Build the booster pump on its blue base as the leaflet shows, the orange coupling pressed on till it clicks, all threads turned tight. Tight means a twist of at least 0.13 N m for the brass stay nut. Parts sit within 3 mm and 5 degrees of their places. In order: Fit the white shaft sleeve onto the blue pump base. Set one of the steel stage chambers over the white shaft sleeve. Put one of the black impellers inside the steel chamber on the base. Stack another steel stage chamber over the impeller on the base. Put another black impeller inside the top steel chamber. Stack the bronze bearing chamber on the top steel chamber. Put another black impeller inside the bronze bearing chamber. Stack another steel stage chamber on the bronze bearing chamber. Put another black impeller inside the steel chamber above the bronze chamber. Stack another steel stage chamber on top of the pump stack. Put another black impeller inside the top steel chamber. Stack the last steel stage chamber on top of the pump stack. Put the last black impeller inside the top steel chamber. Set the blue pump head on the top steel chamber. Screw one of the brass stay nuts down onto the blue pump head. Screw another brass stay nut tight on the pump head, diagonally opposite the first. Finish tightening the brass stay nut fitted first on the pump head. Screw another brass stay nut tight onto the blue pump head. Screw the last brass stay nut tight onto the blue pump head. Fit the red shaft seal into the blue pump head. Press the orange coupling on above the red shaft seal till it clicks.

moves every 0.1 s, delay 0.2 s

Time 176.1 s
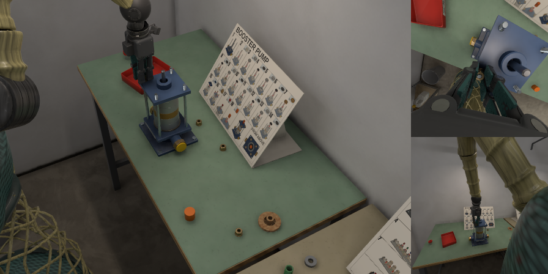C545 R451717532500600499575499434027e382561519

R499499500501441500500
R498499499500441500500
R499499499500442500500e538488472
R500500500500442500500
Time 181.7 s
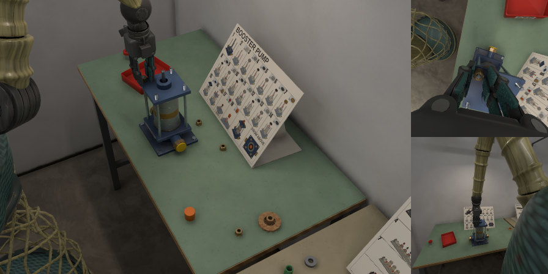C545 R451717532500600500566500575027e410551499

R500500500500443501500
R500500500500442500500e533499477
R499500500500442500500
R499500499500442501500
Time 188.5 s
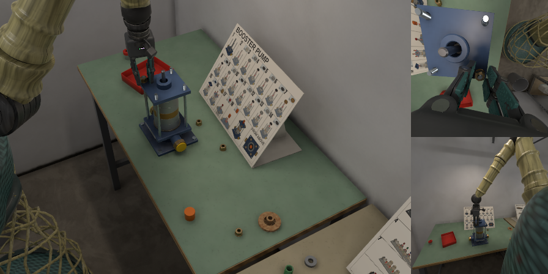C545 R451717532500600500404500471027e457559467

R500500500500524500487
R499500500500548500500
R498499501500558499500
R500499500500558499500
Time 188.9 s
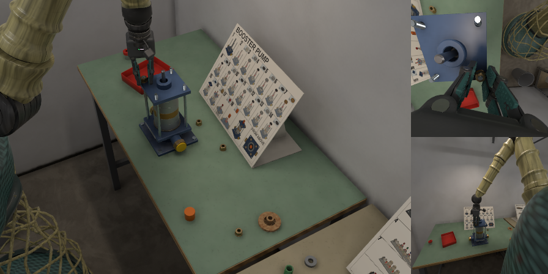C545 R451718532499600500400499504016e450556472

R501499500500558499500e464490524
R501499500499558499500
R501499500499558499500
R501498500499558499500
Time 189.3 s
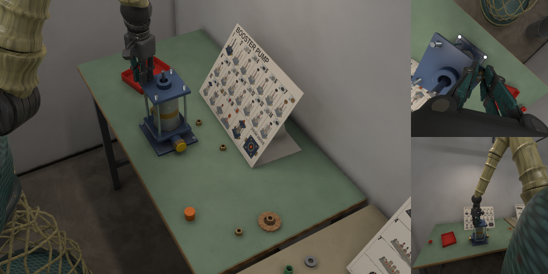C545 R451718532499600500438499579015e435552482

R501498500499558499500
R501498500499558499500
R501498500499558498500e467500522
R501498500499558498500
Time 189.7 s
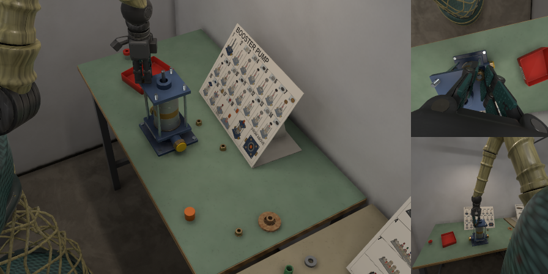C545 R451718532499600500520500598015e421551492

R501498500500558499500
R501498500500558499500
R501498500499558499500
R501498501499558499500
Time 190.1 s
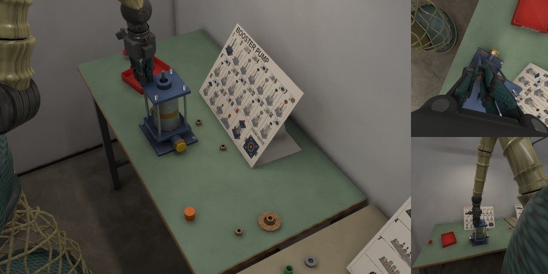C545 R451718532499600500592501539015e408552501

R501498501499558499500
R501498501499557499500e456516529
R501498501499557499500
R501498501500554498500
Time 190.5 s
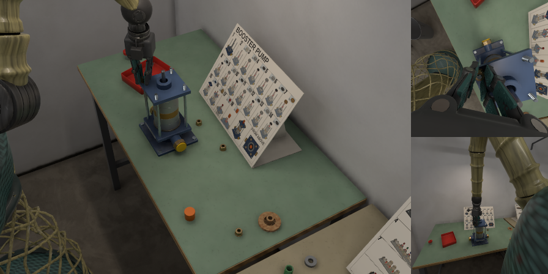C545 R451718532499600500594501465015e392557513

R501498501500534498500
R501498501500513499500
hold
hold
